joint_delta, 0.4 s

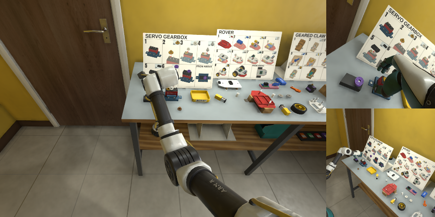R joints 50 0 75 -17 -68 24, 715 -279 886, 27 -3 -96, 88 -40 26, 40, tips 15 19 124, 24 74 125, 6 74 125, -10 40 66, -22 39 59. Torso joints 253. Base. Head -22 38. Camera 130 -35 1353, 65 -29 -70, -37 -93 4

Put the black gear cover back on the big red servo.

R425445550452619518501t500500500i500500500m500500500r500501500l500500500 B500500500
